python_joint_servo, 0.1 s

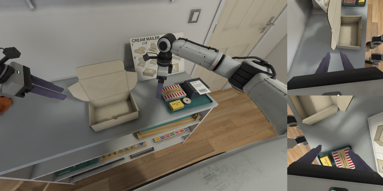R joints 74 39 -71 80 76 -96 -24, 543 -250 106, 0 1 -100, 88 -47 0, 116. L joints 72 50 -59 84 93 -81 -43, 574 233 190, 21 -44 -87, -95 -32 -7, 42. Torso joints 375. Base. Head -18 48. Camera 145 -24 543, 64 -21 -74, -31 -95 0
right.servo_j([1.287, 0.678, -1.232, 1.394, 1.330, -1.677, -0.417])
right.gripper.move(0.116)
left.servo_j([1.252, 0.875, -1.031, 1.461, 1.621, -1.412, -0.753])
left.gripper.move(0.042)
torso.move(0.375)
base.move(0.000, 0.000, 0.000)
head.move(-0.313, 0.839)

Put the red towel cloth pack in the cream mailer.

right.servo_j([1.292, 0.735, -1.234, 1.317, 1.333, -1.660, -0.764])
right.gripper.move(0.119)
left.servo_j([1.272, 0.791, -0.991, 1.236, 1.727, -1.488, -1.098])
